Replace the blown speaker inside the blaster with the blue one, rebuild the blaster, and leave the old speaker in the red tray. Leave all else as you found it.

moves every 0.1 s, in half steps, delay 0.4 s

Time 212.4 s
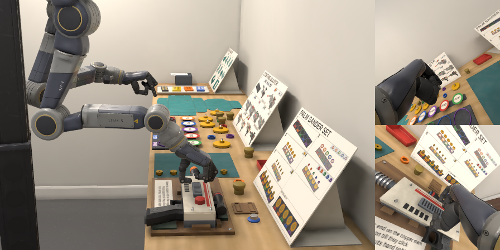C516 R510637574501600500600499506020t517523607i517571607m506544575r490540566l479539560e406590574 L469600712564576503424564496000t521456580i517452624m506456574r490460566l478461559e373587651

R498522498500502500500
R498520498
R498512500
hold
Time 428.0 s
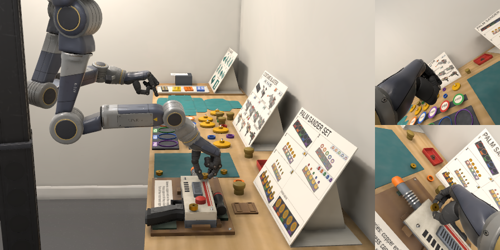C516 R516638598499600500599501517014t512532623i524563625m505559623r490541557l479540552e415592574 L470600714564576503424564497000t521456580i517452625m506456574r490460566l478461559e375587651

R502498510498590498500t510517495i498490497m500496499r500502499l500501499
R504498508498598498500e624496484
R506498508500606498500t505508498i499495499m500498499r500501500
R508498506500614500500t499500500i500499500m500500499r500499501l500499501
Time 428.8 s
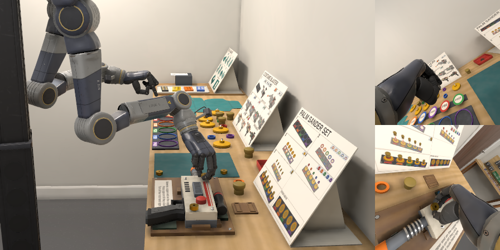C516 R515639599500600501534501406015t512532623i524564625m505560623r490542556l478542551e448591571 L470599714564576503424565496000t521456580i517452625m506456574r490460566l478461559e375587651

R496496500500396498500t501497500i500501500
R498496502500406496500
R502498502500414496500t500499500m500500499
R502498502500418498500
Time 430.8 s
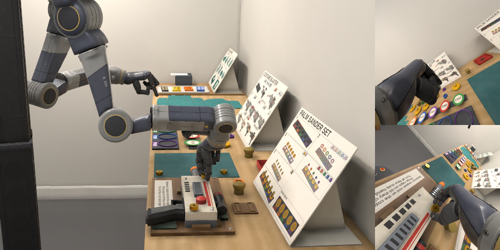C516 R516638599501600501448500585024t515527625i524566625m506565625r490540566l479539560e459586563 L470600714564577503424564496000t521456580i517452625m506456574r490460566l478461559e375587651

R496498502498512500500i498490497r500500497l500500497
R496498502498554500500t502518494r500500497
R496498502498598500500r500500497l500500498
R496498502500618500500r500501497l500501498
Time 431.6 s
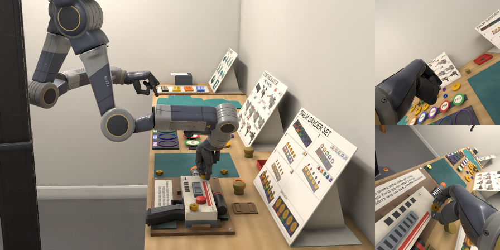C516 R516638599500600500500500600016t514530624i523562625m506560624r490540559l479539554e444591566 L470600714564576503424564497000t521456580i517452625m506456574r490460566l478461559e375587651

R498498504500596500500
R498498504500588498500t505519494r500502499l500501499
R498498504500582498500e466496508
R498498506500578500500t505517494i499493497
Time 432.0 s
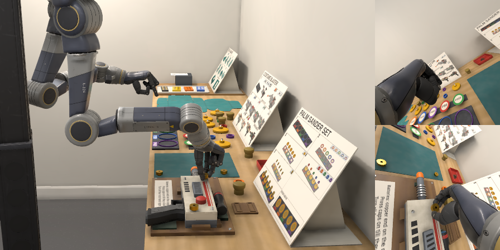C516 R516638599499600500569500572016t513531624i523562625m506561624r490541557l479540552e422593573 L470600714564576503424564496000t521456580i517452625m506456574r490460566l478461559e375587651

R498498506500580500500t505516495m500496498
R500498506500580498500i499493498
R500498506500582498500t505518495i499492498m500494498
R500498506500588498500t506519494
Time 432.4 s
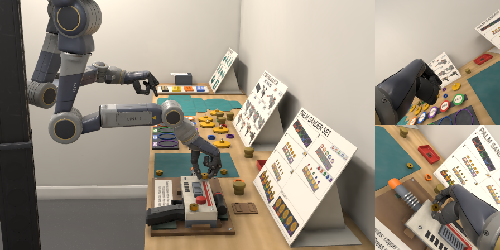C516 R515638599499600500599501516016t514531624i523562625m506561624r490543556l478542551e415592575 L470600714564576503424564496000t521456580i517452625m506456574r490460566l478461559e375587652

R502498506500596498500i499491497
R504498504498604500500t504513496i499493498m500495498
R504498504498612500500t501504499i500498499m500499499
R504498504500594498500t500499500i500501500m500501500
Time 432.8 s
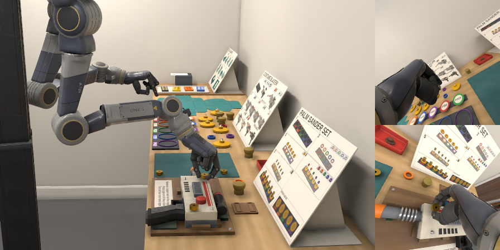C516 R515638599499600501590501457016t514531624i524563625m506561624r490543556l478542551e425593570 L470599714564576503424565497000t521456580i517452625m506456574r490460566l478461559e375587651

R502498504500510500500t500498500i500502500m500502500
R502498502500428500500t501496500i500503500m500503500
R496498498500396498500t501495500i500505500m500503500
R494496500500394498500t501495500m500505500r500499502l500500503
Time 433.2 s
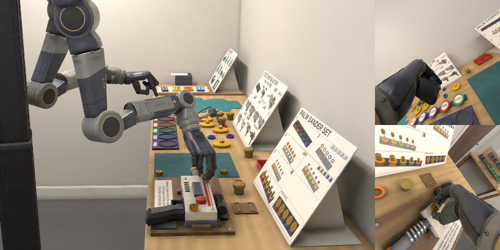C516 R515639599500600500528500404018t513530624i524564625m506563624r490543556l478542551e450590572 L470600714564576503424564496000t521456580i517452625m506456574r490460566l478461559e375587651

R498496502500402498500r500498506l500499503
R502498500500412498500r500498504l501498506
R502498500500418498500r500498506l501499504
R500498498500420498500i500501500r500499505l500500503
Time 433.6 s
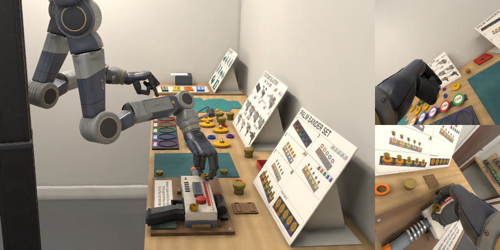C516 R515639599499600501574501433026t514526624i524567625m506567625r490543556l478542551e430593570 L470600714564576503424564496000t521456580i517452625m506456574r490460566l478461559e375587651

R498498496500422498500l500500502
R498498496502424498500
R498498496502420498500r500500501
R500500498500414498500r500500501l500500501
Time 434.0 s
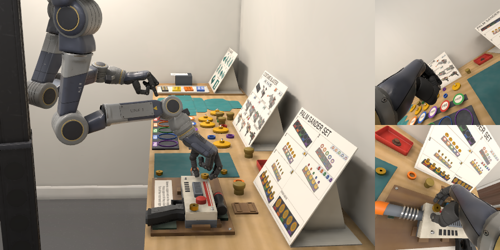C516 R516638600498600500600502493031t514524624i524569625m506570625r490540562l479540557e416592574 L470600714564576503424564496000t521456580i517452625m506456574r490460566l478461559e375587652

R500500500500408498500
R498500500500396500500l501499501
R498498500500386500500t501504500i500496500m500496500
R498498500500382500500
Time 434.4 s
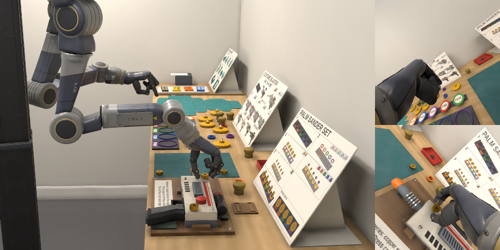C516 R515638599499600500587501550031t514524624i524570625m506570625r490540565l478540558e420593574 L470600714564576503424564496000t521456580i517452625m506456574r490460566l478461559e375587652

R498500500500380502500i500496500e622472454
R498500498500380502500t500499500i500496500m500496500
R498498496500404502500t499499500i500496500m500496501
R496498500500490502500t499499500i500499500m500499501
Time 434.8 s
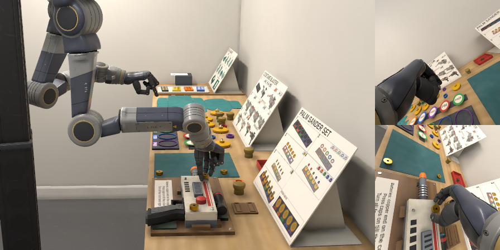C516 R516638600501600500514500599026t515526624i524567625m506567625r490540566l479539559e440592567 L470600714564576503424564496000t521456580i517452625m506456574r490460566l478461559e375587651

R494498500500574502500t500506499i499499499m500500499r500500499
R492498498500612500500t501514497i499495499m500496498r500500497l500500498
R494498498498620500500t502521495i498491498m500492497
R498500500500620500500t502519495i499492498r500500497l501500497
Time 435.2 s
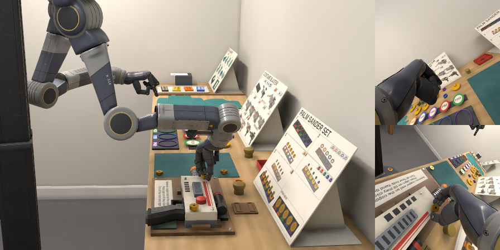C516 R516638600500600500460500592023t515525624i524563625m506563625r490540566l479539559e456587562 L471600714564577503424564496000t521456580i517452625m506456574r490460566l478461559e375587651

R500500502500616500500t503518495i499491497m499492497r500500497
R500500502498604500500i499490497r500500497l501501497
R500500502498594500500t504518494r500500497
R498500502500586498500r500500497l500500498
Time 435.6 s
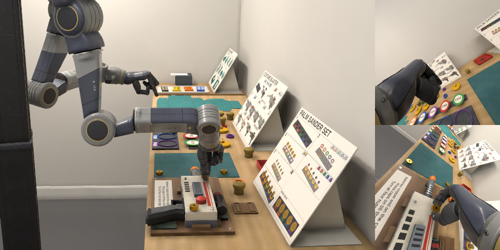C516 R515638599500600500534500594017t514530624i523562625m506562624r490540564l479539558e431593570 L470599714564576503424565497000t521456580i517452625m506456574r490460566l478461559e375587651

R498500502500580498500r500501497l500500498
R498500502498578500500e488498504
R498500504498578500500
R500500504500578500500r499501498l500501498
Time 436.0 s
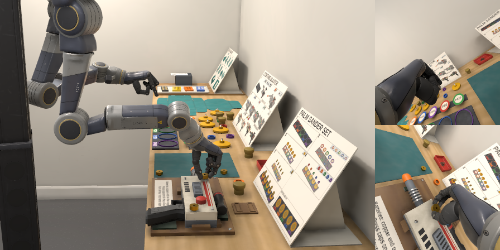C516 R516638599499600500593501537015t514531624i524561625m505561624r490540560l479540554e416592575 L470600714564576503424564496000t521456580i517452625m506456574r490460566l478461559e375587652

R500500504500578500500
R500500502498582500500
R500500502498592500500t505517495r500502499l500501499
R500500502498602500500t504513497i498493498m500494498r500501500
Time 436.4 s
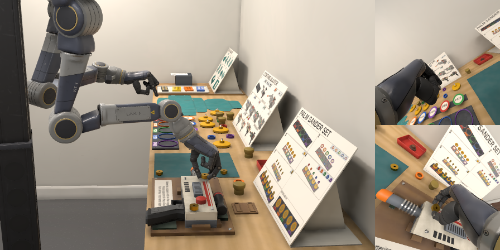C516 R515638599499600501598501479015t513531624i524561625m505561624r490541558l479540552e417592574 L470600714564576503424564496000t521456580i517452625m506456574r490460566l478461559e375587651

R500500502498610500500t501504499i499498499m500498499
R500498502498600502500t500499500i500501500m500501500r500499500l500499501
R500498502498520502500t500498500i500502500m500502500r500499500
R498500500500432502500t500497500i500503500m500503500
